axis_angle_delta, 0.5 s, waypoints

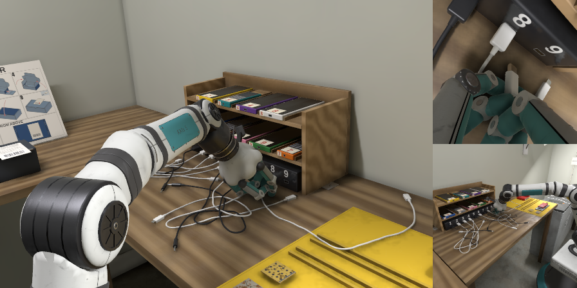R 616 349 9, 59 -4 -81, -14 -99 -5, 9, tips 0 -10 141, -21 7 90, 8 10 148, 14 3 114, 6 -6 117. Base. Camera 103 -381 459, 45 83 -34, 86 -50 -7

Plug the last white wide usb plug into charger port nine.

position: -0.3 0.1 0.0; rotation: 0.83 0.39 -0.39 0.5; gripper: 0.7; thumb: 0.0 0.0 0.0; index: 0.2 0.0 0.3; middle: -0.1 0.0 0.0; ring: 0.0 -0.3 -0.2; little: 0.1 0.2 -0.2
base: 0.0 0.0 0.0
